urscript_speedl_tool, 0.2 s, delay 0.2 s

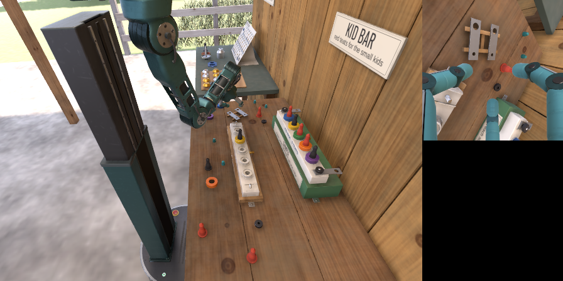R 91 595 1034, 36 78 51, 87 -48 11, 62, tips 0 -39 152, 34 20 153, -34 20 152. Base. Camera 747, -3 64 77, 100 5 0

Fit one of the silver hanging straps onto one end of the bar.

speedl(in_tool([0.050, -0.047, 0.159, 0.36, -0.80, 1.23]), a=5)
rq_move(148)
set_thumb([0.000, 0.000, 0.000])
set_index([0.000, 0.000, 0.000])
set_middle([0.000, 0.000, 0.000])
set_base([0.000, 0.000, 0.00])
